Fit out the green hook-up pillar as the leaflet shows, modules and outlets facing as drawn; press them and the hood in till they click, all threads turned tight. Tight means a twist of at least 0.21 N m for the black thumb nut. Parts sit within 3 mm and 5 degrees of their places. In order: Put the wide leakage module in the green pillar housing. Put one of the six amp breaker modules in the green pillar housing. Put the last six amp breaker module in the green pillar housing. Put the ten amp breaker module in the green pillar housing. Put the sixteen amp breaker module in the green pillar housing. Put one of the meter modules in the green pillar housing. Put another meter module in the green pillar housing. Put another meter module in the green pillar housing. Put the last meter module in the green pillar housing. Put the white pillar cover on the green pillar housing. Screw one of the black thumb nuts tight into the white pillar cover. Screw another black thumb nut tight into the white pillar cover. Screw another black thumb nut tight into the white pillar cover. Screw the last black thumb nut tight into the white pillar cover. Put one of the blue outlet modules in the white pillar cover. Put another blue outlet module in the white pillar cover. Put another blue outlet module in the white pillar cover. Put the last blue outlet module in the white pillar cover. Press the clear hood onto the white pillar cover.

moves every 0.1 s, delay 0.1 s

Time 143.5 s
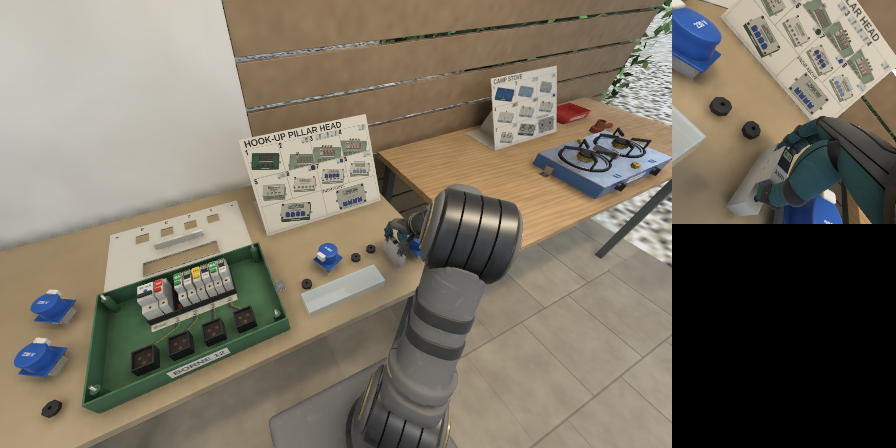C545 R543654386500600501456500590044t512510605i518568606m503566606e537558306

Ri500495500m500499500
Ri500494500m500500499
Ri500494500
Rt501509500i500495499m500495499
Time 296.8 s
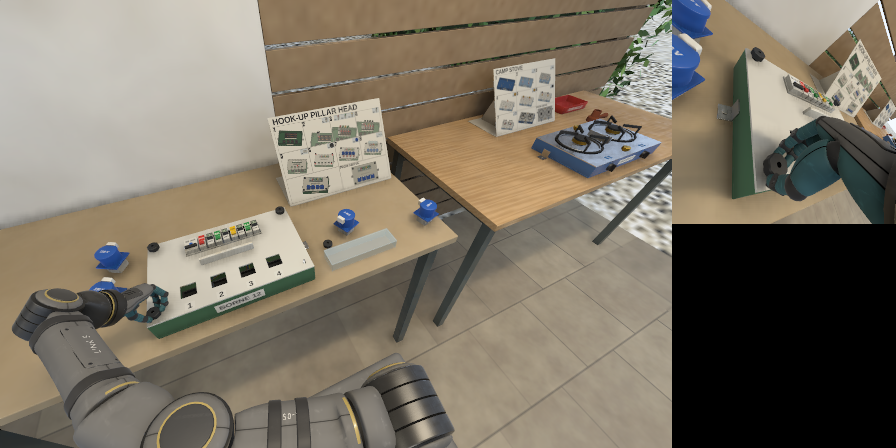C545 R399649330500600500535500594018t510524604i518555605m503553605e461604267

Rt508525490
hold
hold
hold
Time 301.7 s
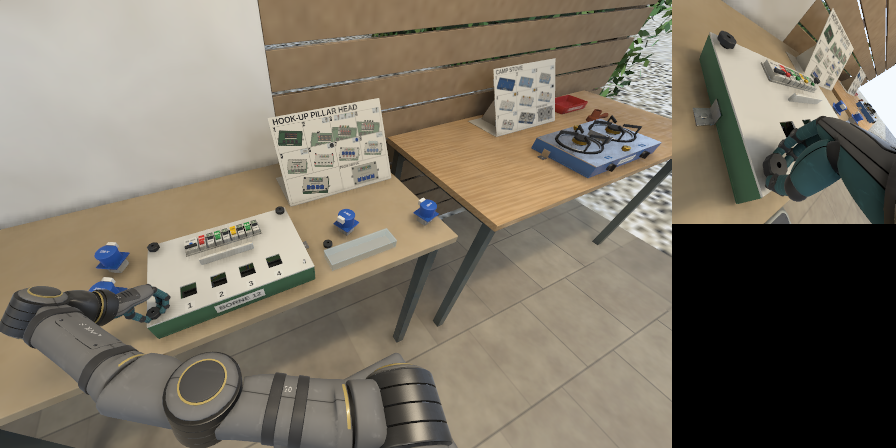C545 R399649331501600502555498583018t510523604i519554605m503552605e460607279

hold
R501500501500500500500
hold
Rt509526490m500491496
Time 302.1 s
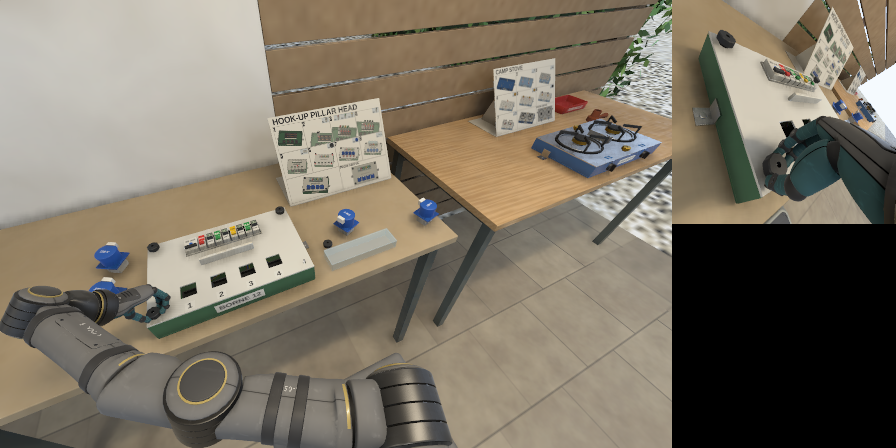C545 R399649331501600502556498583018t511523604i519554605m503552605e460607279

hold
R501500501500500500500
hold
hold
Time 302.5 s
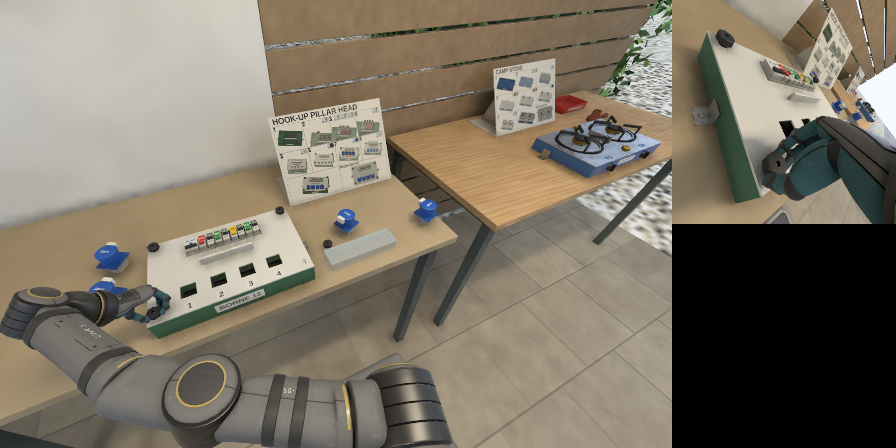C545 R399649330501600502556497583018t514523604i519555605m503551604e460607278

Rm501494497
hold
R499499502499499500500t503514496i499490497m500497499
R499498503499497500500t499500500i500499500m499500500
R498498504499491500500t500499500i500501500m500501500
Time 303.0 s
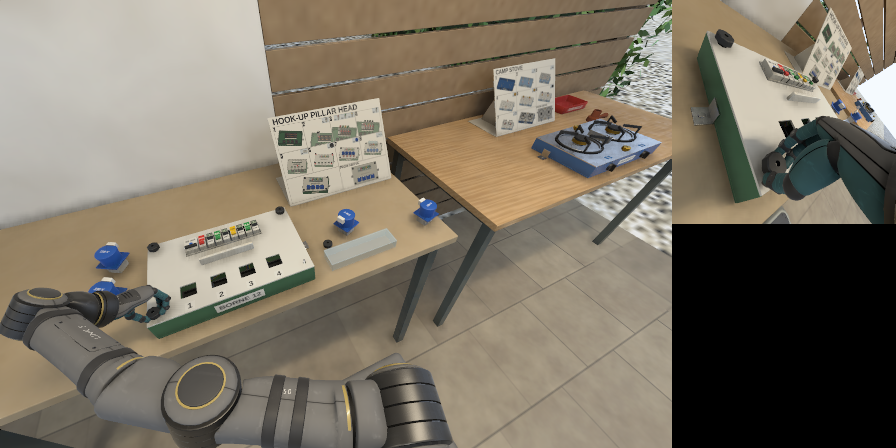C545 R399649330502600502556497583018t514522604i519555606m503552605e460607278

R498498503499481500500t500498500i500501500m500501500
R499498502498467500500t501499500i500502500m500502500
R500498501499452499500t501498500i500503500m500502500
R501499501499442499500t501494500i500506500m500509500
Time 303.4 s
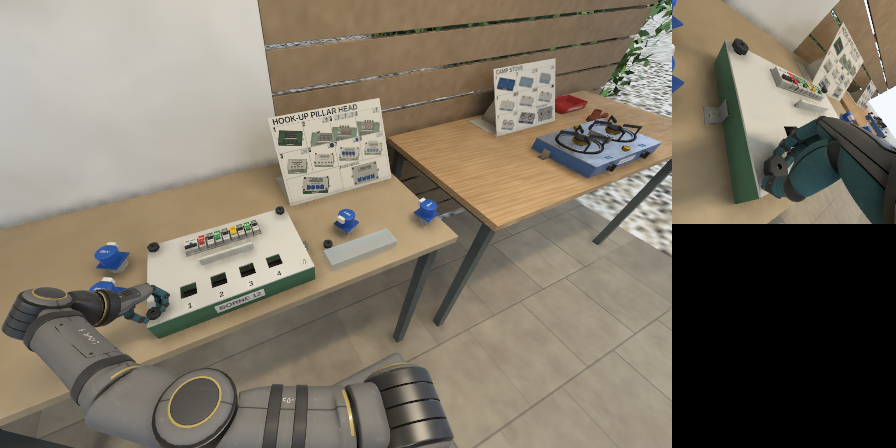C545 R399649331501600501541498591023t513520604i519557606m502554605e461605271

R502500500500436499500t500495500i499505500m501510499e524458458
R503501501500434499500t499497500m501508500
R504501501500434499500t499500500m501502500
R503501501500434499500
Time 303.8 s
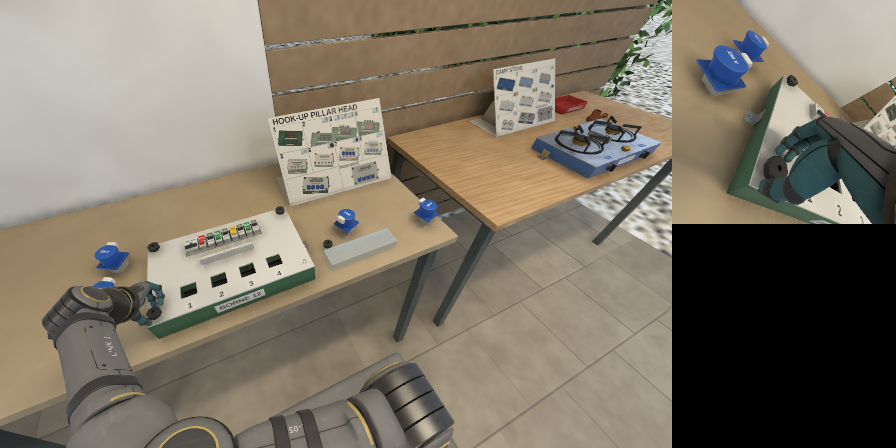C545 R398649331502600500477500597035t514515604i518562606m503564605e467592257

R502501500500434500500
R501499500500434500500
R500496499500433501500e528466576
R498496499500433501500i500499500
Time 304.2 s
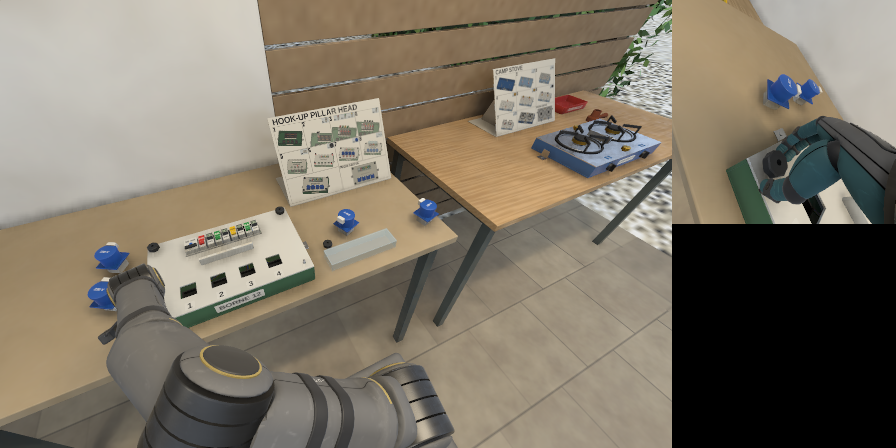C545 R399650331503600500418502558035t513516604i517563606m504563605e476572272

R498495499499432501500
R499495501499443502500
R500496502499463502500
R501497502
